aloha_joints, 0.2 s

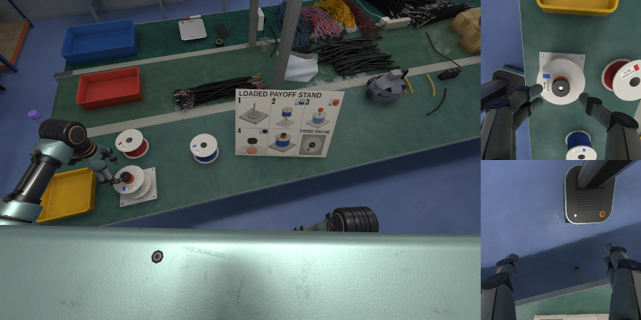R joints -42 6 135 4 -93 -86, 197 -249 143, 0 0 -100, 0 100 0, 126, tips 0 -75 146, 12 74 147, -12 74 147. L joints -5 46 99 46 -92 -158, 397 454 179, 0 0 -100, 96 27 0, 54, tips 0 36 146, 12 -35 147, -12 -35 147. Torso joints 851. Base. Camera 114 4 842, 45 1 -89, 2 -100 0
[-0.089, 0.807, 1.736, 0.804, -1.599, -2.752, 0.43, 0.000, 0.036, 0.146, 0.012, -0.035, 0.147, -0.012, -0.035, 0.147, -0.726, 0.099, 2.348, 0.073, -1.619, -1.501, 1.00, 0.000, -0.075, 0.146, 0.012, 0.074, 0.147, -0.012, 0.074, 0.147, 0.851, 0.000, 0.000, 0.000]

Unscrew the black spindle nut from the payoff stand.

[-0.072, 0.731, 1.698, 0.731, -1.595, -2.798, 0.39, 0.000, 0.034, 0.146, 0.012, -0.033, 0.147, -0.012, -0.032, 0.147, -0.726, 0.098, 2.348, 0.072, -1.620, -1.502, 1.00, 0.000, -0.075, 0.146, 0.012, 0.074, 0.147, -0.012, 0.074, 0.147, 0.851, 0.000, 0.000, 0.000]
